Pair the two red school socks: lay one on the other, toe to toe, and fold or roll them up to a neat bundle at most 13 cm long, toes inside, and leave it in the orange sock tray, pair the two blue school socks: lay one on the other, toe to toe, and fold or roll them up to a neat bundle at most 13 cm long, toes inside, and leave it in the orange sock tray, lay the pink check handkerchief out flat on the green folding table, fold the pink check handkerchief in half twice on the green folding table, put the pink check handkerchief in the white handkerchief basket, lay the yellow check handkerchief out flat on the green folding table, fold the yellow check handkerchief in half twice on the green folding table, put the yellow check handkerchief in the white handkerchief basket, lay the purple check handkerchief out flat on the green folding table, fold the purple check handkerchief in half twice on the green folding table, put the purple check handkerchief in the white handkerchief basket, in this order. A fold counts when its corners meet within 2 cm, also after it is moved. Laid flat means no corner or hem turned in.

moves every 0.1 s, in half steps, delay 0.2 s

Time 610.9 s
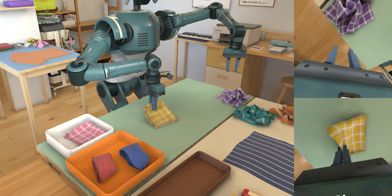C525 R510630498502600498563497422004e435582482 L620614579500600500400500506035e606542650

R506464491
R504462493502504500500
R498458493502508500500
R492452490502510500500e497476495
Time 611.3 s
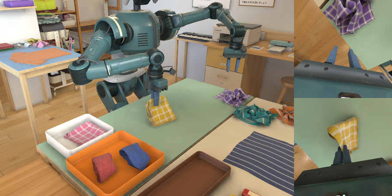C525 R511623496501600499562499422004e438580481 L620614579500600500400500506035e606542650

R485448484500512500500e486472497
R479448476500516502500
R472454472500516500500
R470464470500516500500
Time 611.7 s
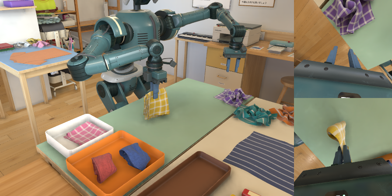C525 R510613494500600500556500417004e437575480 L620614579500600500400500506035e606542650

R469474469500518500500
R465482468500520502500
R461488467500520502500
R459488467500520500500
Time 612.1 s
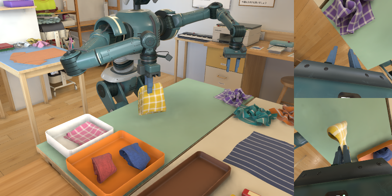C525 R503604487500600500545500411004e431571481 L620614579500600500400500506035e606542650

R455490466500520500500
R452490463500520500500
R450490463500520500500
R447492464500520500500
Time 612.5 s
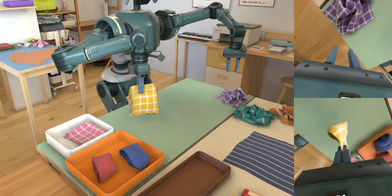C525 R494602480500600500531500405004e422567484 L620614579500600500400500506035e606542650

R443492463500520500500
R443494463500520500500
R443494463498520501500
R445496465498520501500
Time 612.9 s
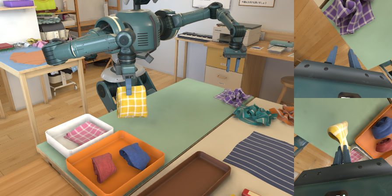C525 R484600473500600500519500402004e411562489 L620614579500600500400500506035e606542650

R445496465500522500500
R445498465500520500500
R445500465500520500500
R446500468500520500500
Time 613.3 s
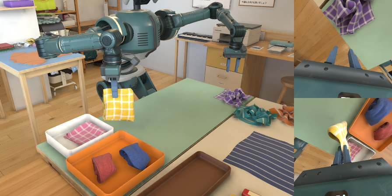C525 R472599465500600500503500400004e403558495 L620614579500600500400500506035e606542650

R448500470500520502500
R447500472500520502500e483492518
R445500472500520500500e482492520
R445498474498520500500e482492520
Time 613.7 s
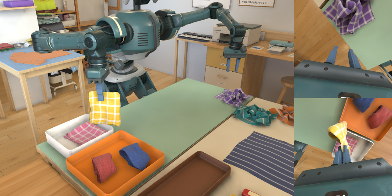C525 R459599457500600500487500401004e398554500 L620614579500600500400500506035e606542650

R443500473498520500500e485490519
R445500474500518500500e487488517
R443502473500518502500e490490514
R445500474500520502500
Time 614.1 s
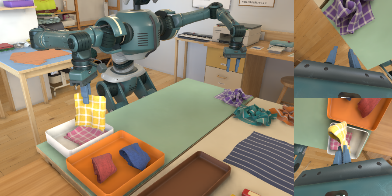C525 R447599451500600500472500404004e394552505 L620614579500600500400500506035e606542650

R445500474500520500500
R445502474500520500500
R447502474498520500500
R447500474498518501500
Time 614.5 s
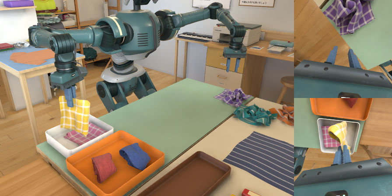C525 R435599445500600500458500409004e393550507 L620614579500600500400500506035e606542651

R451500475500516502500
R456502477500516500500
R462504478500516500500
R464506479500514502500
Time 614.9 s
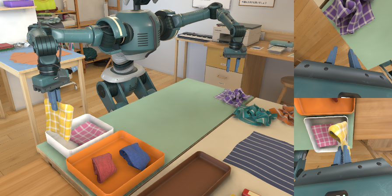C525 R425599440500600500448499415004e392549508 L620614579500600500400500506035e606542651

R468508480500512502500
R470508480500512500500
R475510483500510500500
R479510486500508500500
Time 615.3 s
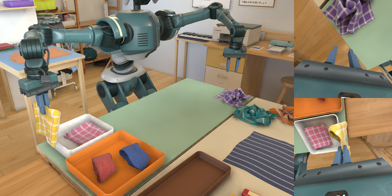C525 R416601435500600500438500422004e393550507 L620614579500600500400500506035e606542651

R480508489500508500500
R484506490498506500500
R491504494498504501500
hold
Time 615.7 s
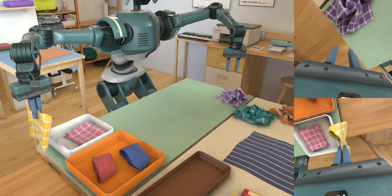C525 R411603432500600500432500426004e394551505 L620614579500600500400500506035e606542651

hold
hold
hold
hold
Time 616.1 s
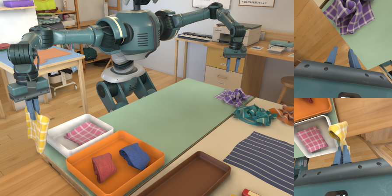C525 R410603431500600499431499427004e394551505 L620614579500600500400500506035e606542651

hold
hold
hold
hold
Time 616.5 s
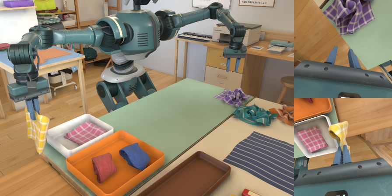C525 R410603431500600499431499427004e394551505 L620614579500600500400500506035e606542650

hold
hold
R500504500
R500510500
